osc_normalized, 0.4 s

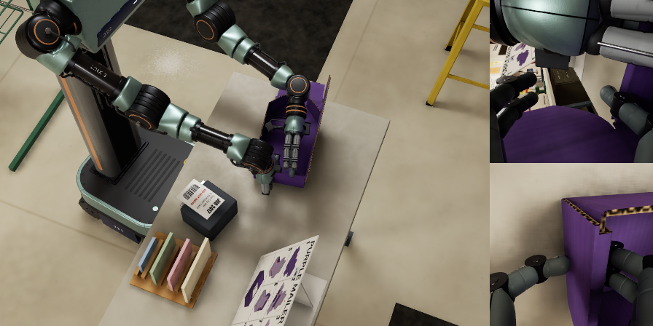R 629 -62 20, 1 29 -96, -32 91 28, 7, tips 0 -10 127, 12 15 131, -12 15 131. L 689 -58 121, 40 -87 -29, -7 28 -96, 65, tips 0 39 144, 12 -43 146, -12 -43 146. Base. Camera 1124 -917 1767, -29 42 -86, 85 52 -3

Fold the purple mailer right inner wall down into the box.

[-0.002, 0.000, 0.002, 0.000, 0.000, 0.000, 0.91, 0.000, -0.029, 0.024, 0.000, 0.012, 0.005, 0.000, 0.011, 0.009, 0.000, 0.000, 0.000, 0.000, 0.000, 0.000, -0.71, 0.000, 0.007, -0.001, 0.000, 0.000, 0.000, 0.000, -0.006, 0.002, 0.000, 0.000, 0.000]
